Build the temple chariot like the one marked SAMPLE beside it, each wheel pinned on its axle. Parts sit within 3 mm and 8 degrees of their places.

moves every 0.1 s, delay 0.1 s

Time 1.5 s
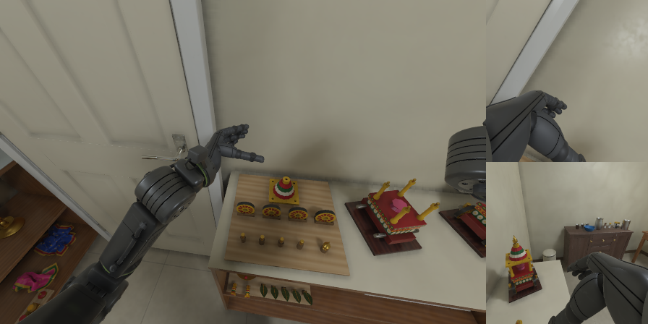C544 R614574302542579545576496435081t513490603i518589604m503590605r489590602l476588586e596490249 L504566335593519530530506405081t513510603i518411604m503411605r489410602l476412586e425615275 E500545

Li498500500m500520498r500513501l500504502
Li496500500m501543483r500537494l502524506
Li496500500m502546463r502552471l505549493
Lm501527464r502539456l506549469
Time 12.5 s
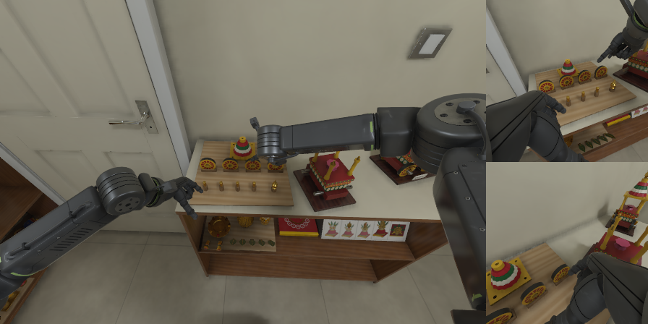C544 R517613372461583540589522540052t513495604i513584605m505536562r492534556l482533550e573543310 L469612328553584488500486401053t513505604i513416605m505463562r492466556l482467550e387592264 E500545

R488528521500510500500
R491523514
R495513507
R498506503
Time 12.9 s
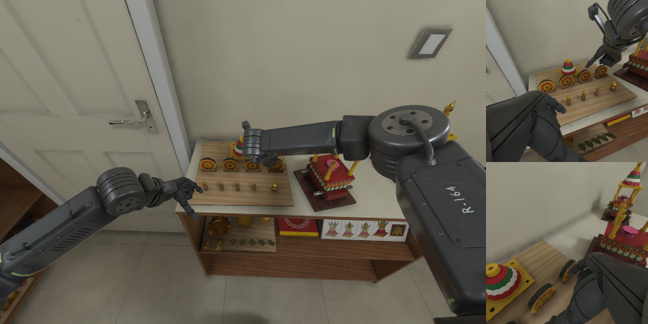C544 R514621378465583543592522532052t513495604i513584605m505536562r492534556l482533550e564550312 L469613328553584488500486401053t513505604i513416605m505463562r492466556l482467550e388592263 E500545

R500502500
hold
hold
hold
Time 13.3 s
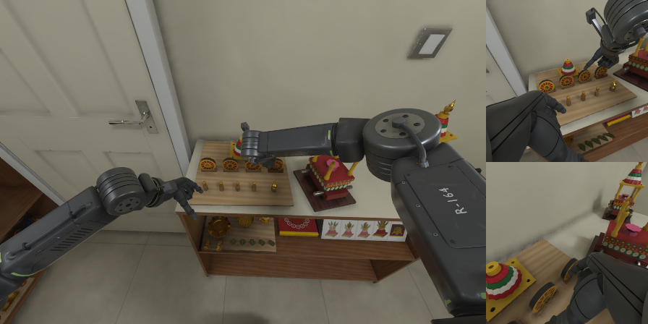C544 R513622379465583543592522532052t513495604i513584605m505536562r492534556l482533550e563550312 L469613328553584488500486401053t513505604i513416605m505463562r492466556l482467550e387592263 E500545

hold
hold
R502499499 L502498498
R503499499
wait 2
R501499499
